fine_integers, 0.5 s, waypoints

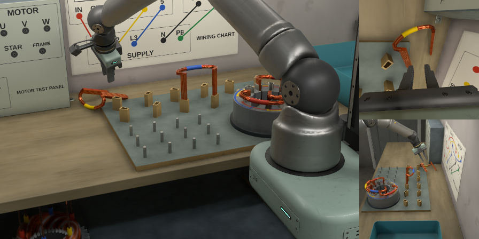R 318 -676 909, -12 -46 -88, 24 -87 42, 23. Base. Camera 634 981 1532, -28 -86 -42, -95 32 -2
31815,-67627,90882,26552,2800,-2368,2286,0,0,0

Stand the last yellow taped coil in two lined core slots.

36410,-72678,87337,26222,2377,-428,2286,-6,0,0
